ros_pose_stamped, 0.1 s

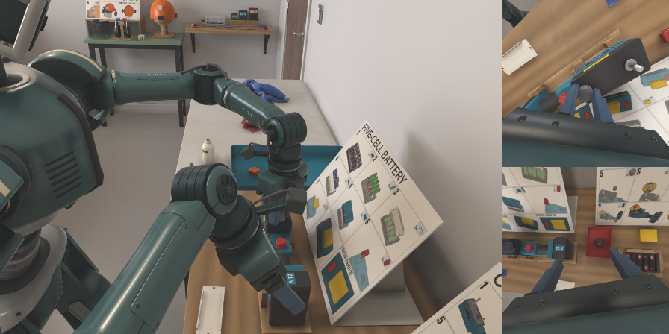R 473 -200 1077, 52 13 -84, 26 -97 0, 88. L 506 72 983, 0 0 -100, 73 68 0, 26. Base. Camera 390 -604 1511, 6 86 -51, 100 -5 4
right_pose: {position: {x: 0.4727, y: -0.2001, z: 1.0774}, orientation: {x: -0.952, y: -0.125, z: -0.277, w: 0.034}}
right_gripper: {position: 0.0876}
left_pose: {position: {x: 0.5057, y: 0.0715, z: 0.9832}, orientation: {x: 0.399, y: 0.917, z: 0.002, w: 0.000}}
left_gripper: {position: 0.0260}
base: {forward: 0.0000, left: 0.0000, turn_left: 0.000}

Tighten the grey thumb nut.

left_pose: {position: {x: 0.5057, y: 0.0713, z: 0.9835}, orientation: {x: 0.398, y: 0.917, z: 0.000, w: -0.001}}
left_gripper: {position: 0.0000}
